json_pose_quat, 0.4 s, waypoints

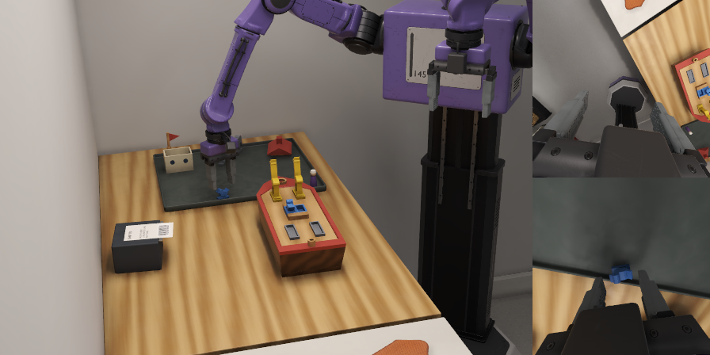R 403 -523 880, 0 0 -100, -90 43 0, 50. L 585 175 1246, 0 0 -100, 0 -100 0, 94. Base. Camera 1987 565 1739, -79 -47 -41, -49 87 -4
{"right": {"position": [0.403, -0.523, 0.880], "rotation": [0.000, -0.535, 0.845, -0.002], "gripper": 0.050}, "left": {"position": [0.585, 0.175, 1.246], "rotation": [0.000, 1.000, 0.000, 0.000], "gripper": 0.094}, "base": [0.000, 0.000, 0.000]}

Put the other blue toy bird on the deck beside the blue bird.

{"right": {"position": [0.403, -0.523, 0.859], "rotation": [-0.003, -0.535, 0.845, 0.001]}, "left": {"position": [0.586, 0.175, 1.246]}}
